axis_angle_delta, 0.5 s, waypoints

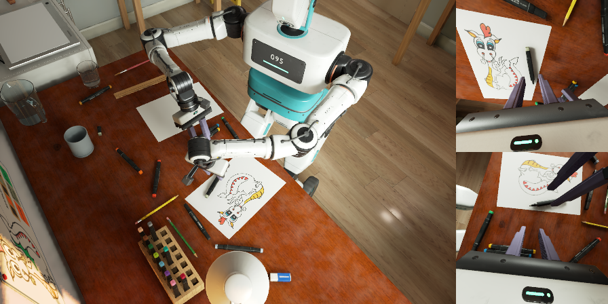R 428 -96 67, 7 37 -93, 98 -17 0, 36. L 495 7 64, -34 -6 -94, 17 -99 0, 36. Base. Camera 1034 441 1133, -48 -34 -81, -60 80 2

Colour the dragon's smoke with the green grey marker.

right position: 0.0 0.0 0.0
left position: -0.8 -0.1 -4.6; rotation: -0.25 -0.85 0.46 0.1
base: 0.0 0.0 0.0
